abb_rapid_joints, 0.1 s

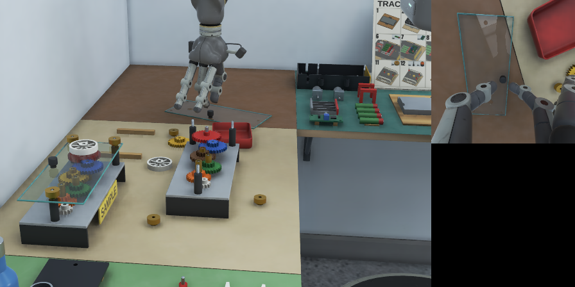R joints 28 65 9 85 -26 37 -88, 622 -216 62, 0 0 -100, 36 93 0, 23, tips 0 -24 176, 30 122 159, 0 22 178, -30 120 161. Torso joints 900. Base. Camera 400 1452 603, 11 -92 -37, -99 -13 1
MoveAbsJ [27.5,65.1,9.2,84.6,-25.7,36.7,-87.9], vmax, fine, tool0;
g_MoveTo 23.0;
Set_thumb [0.0,-24.2,176.0];
Set_index [30.3,122.4,159.1];
Set_middle [0.0,22.1,178.4];
Set_ring [-30.3,119.9,161.3];
Set_torso [900.3];
Set_base [0.0,0.0,0.0];

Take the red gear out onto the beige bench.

MoveAbsJ [27.5,65.1,9.2,84.5,-25.7,36.8,-87.9], vmax, fine, tool0;
g_MoveTo 27.3;
Set_thumb [0.0,-29.7,177.9];
Set_index [30.3,124.2,157.3];
Set_middle [0.0,27.6,179.9];
Set_ring [-30.3,120.9,160.3];
Set_base [0.2,0.0,0.0];
